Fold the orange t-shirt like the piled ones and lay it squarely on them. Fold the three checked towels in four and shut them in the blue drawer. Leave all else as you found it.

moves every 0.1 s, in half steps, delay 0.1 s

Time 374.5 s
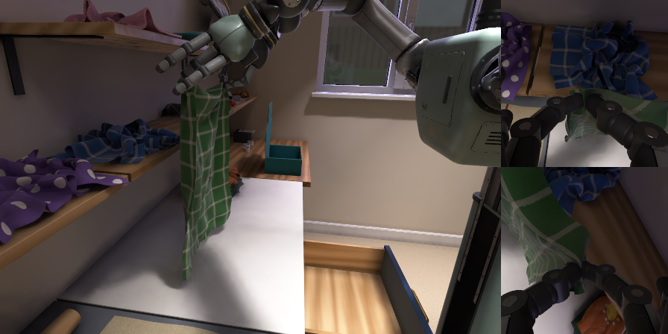C518 R482512462431571488438449559000t500489642i523589640m500501645r477578645e584446523 L470506403422561514518500598000t500510645i523423646m500493647r477422645e558458327

hold
hold
hold
R503498503 L502496502
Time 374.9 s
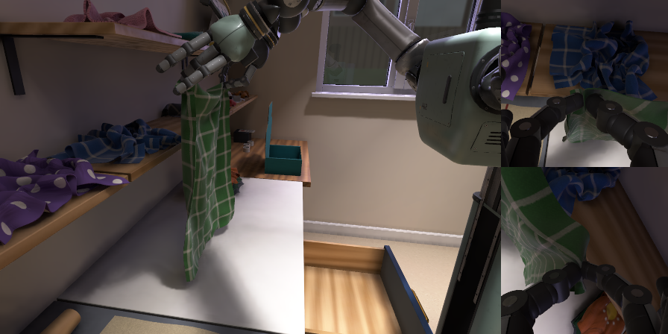C518 R482512462431571488438449559000t500489642i523589640m500501645r477578645e584446523 L470506403422561514518500598000t500510645i523423646m500493647r477422645e558458327

Le501494506
hold
R504498501
hold
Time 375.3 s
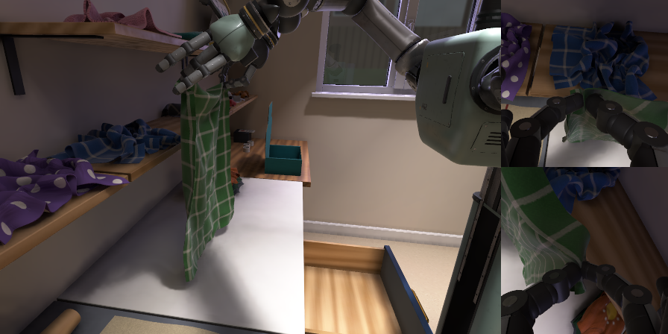C518 R482512462431571488438449559000t500489642i523589640m500501645r477578645e584447523 L470506403422561514518500598000t500510645i523423646m500493647r477422645e559457327

L504498501
hold
hold
hold
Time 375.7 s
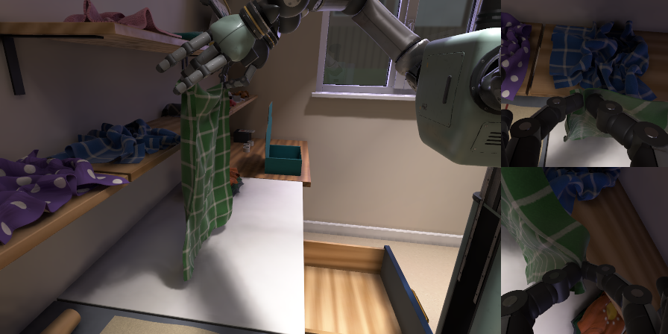C518 R482512462431571488438449559000t500489642i523589640m500501645r477578645e584447523 L470506403422561514518500598000t500510645i523423646m500493647r477422645e559457327

hold
hold
hold
hold
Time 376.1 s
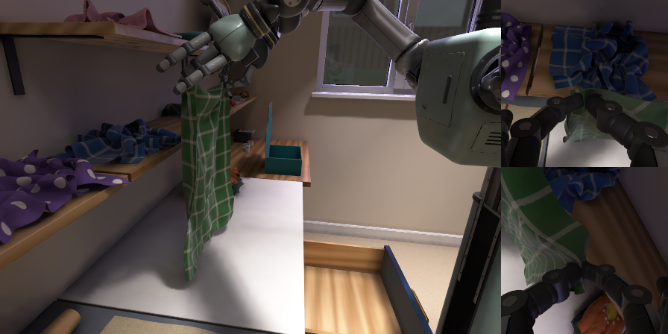C518 R482512462431571488438449559000t500489642i523589640m500501645r477578645e584447523 L470506403422561514518500598000t500510645i523423646m500493647r477422645e559457327

hold
R504502501 L504502501500500498500
R504506501 L504506501
R506512501 L506510501500500498500
R508518500 L510516500
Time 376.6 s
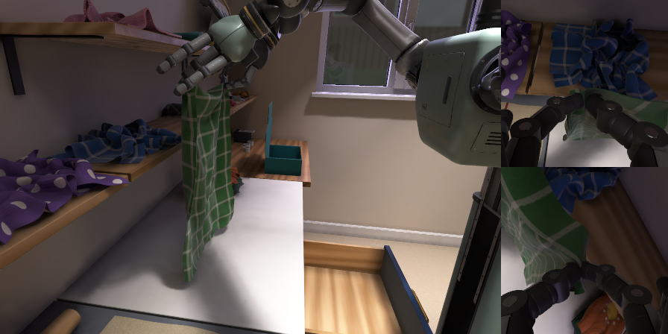C518 R482513462431571488438449559000t500489642i523589640m500501645r477578645e584447523 L470507403423562514518500598000t500510645i523423646m500493647r477422645e559458327

R512522499 L514520499499500496500
R514524499 L516522499499500494500
R518524498500500498500e495502497 L520524498499500494500
R522526497501500496500 L524526497498500492500
